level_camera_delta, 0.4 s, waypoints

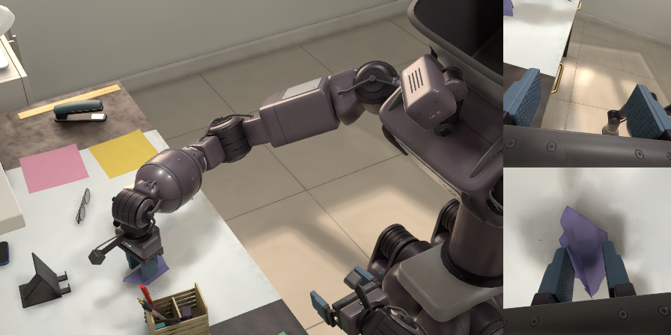R -249 1168 1066, 1 100 0, -75 1 66, 34. L 163 1063 906, -48 22 85, 86 -11 51, 94. Camera 1198, 0 64 77, 100 1 0

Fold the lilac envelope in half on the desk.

R500500500500500500492 L500500500
